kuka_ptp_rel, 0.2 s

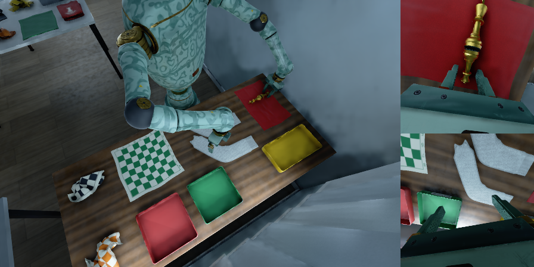R joints 105 46 -124 102 -108 74 -149, 458 -265 218, 0 0 -100, 0 100 0, 110. L joints 69 27 -110 38 138 -68 84, 517 288 24, -11 -25 -96, -90 43 -1, 42. Torso joints 406. Base. Camera 575 -579 1005, -24 34 -91, 83 56 0

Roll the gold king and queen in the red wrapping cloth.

R: PTP_REL {A1 0.03, A2 0.02, A3 -0.01, A4 0.09, A5 -0.05, A6 0.01, A7 0.08}
L: PTP_REL {A1 4.96, A2 5.21, A3 -1.02, A4 10.00, A5 -2.02, A6 -0.88, A7 5.02}
